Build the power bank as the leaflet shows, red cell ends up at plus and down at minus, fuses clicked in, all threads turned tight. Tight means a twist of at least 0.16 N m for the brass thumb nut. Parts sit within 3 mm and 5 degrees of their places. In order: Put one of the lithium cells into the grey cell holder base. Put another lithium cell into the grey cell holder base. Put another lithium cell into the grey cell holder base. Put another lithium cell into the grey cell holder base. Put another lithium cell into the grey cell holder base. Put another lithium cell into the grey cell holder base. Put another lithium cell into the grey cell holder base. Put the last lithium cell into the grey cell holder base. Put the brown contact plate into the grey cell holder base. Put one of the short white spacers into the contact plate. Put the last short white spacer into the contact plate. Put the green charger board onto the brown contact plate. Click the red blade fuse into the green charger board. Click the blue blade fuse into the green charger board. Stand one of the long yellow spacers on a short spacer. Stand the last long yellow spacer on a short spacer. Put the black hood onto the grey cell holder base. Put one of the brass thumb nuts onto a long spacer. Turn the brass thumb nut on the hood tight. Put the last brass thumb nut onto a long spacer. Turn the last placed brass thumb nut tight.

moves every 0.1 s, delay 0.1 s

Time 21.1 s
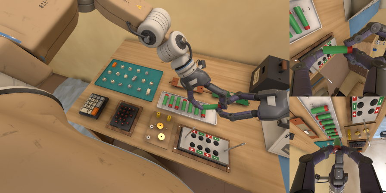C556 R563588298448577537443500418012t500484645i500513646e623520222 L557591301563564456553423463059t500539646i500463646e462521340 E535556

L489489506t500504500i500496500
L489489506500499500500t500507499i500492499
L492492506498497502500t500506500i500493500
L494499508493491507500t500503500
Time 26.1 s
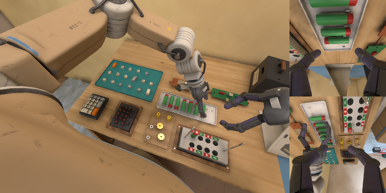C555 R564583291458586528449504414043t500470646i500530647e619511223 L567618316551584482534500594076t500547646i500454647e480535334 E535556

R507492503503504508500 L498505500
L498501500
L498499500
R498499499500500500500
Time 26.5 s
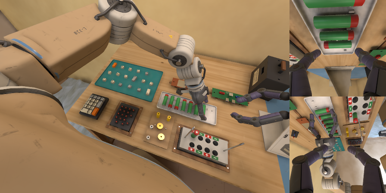C556 R569579292447577537443500418043t500470646i500530647e625517214 L568622315551584482534500594076t500547646i500454647e482538333 E535556

hold
L499499499t500495500i500505500
L499504500
L498508500t500495500
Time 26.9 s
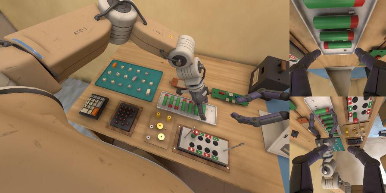C556 R569579292447577537443500418043t500470646i500530647e625517214 L568622315551584482534500594074t500545646i500455647e482538333 E535556

L498507499t500496500i500505500
L499503499t500495500i500505500
L499501500t500495500i500505500
Lt500499500i500502500
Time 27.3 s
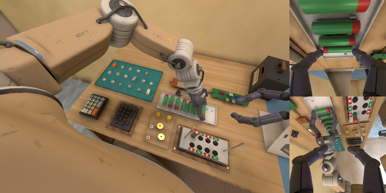C556 R569579292447577537443500418043t500470646i500530647e625517214 L568625315551584482533500594063t500540646i500460647e482540333 E535556

Lt500496499i500507499
R499499500
Lt500495499i500508499
hold
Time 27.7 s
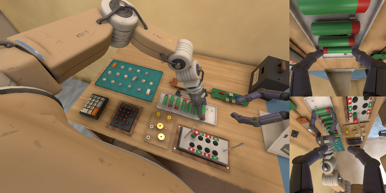C556 R569579292447577537443500418043t500470646i500530647e625517214 L568626315551584482534500594061t500539646i500461647e482540333 E535556

L499497499t500493500i500511499
L499491499t500488498i500519497
L499483499t500482497i500527494
L498478498502504498500
L496476496504510497500t500482496i500527493
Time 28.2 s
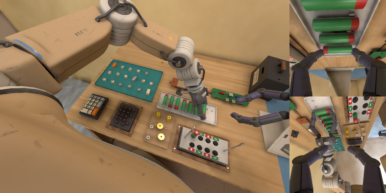C556 R569579292447577537443500418043t500470646i500530647e625517214 L568622315551584482534500594059t500538646i500462647e482538333 E535556

L493476494509521493500t500482496i500527494
L491478491513530489500
L489478489516536485500e487482505
L489476488518539483500
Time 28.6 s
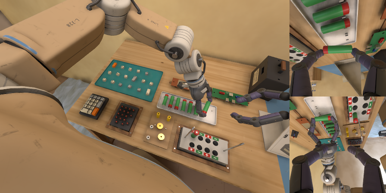C556 R569579292447577537443500418043t500470646i500530647e625517214 L566613313554581478557485581059t500538646i500462647e478532336 E535556

L489475487520540482500
L488476487520539481500
L489476487520537479500
L489477488520535479500
